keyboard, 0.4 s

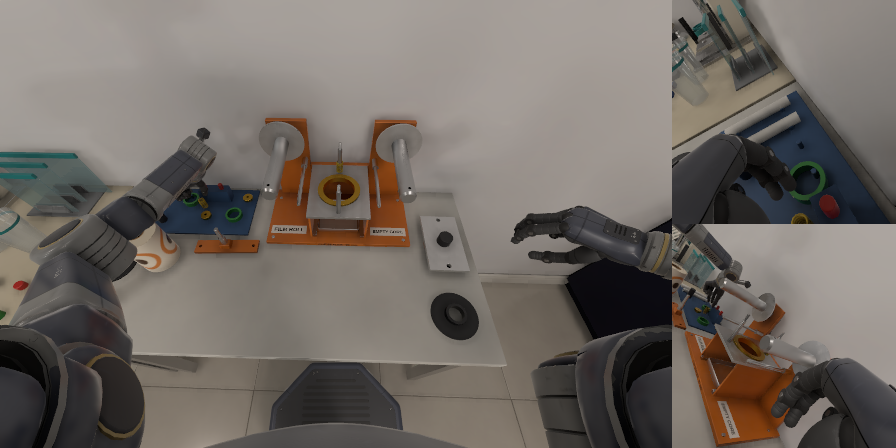R 362 409 242, -35 88 31, -66 -47 59, 30, tips 14 25 124, 23 70 125, 6 69 126, -10 40 66, -22 39 60. L -444 593 547, 0 98 21, 100 0 -3, 35, tips 15 -22 124, 24 -72 125, 7 -72 125, -10 -40 66, -22 -39 60. Base. Head 0 54. Camera 671, 0 81 58, 100 0 0

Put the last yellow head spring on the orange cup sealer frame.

R> x1 L> f29 s2 x15 thumb 0 -4 0 index 0 5 0 middle 0 4 0
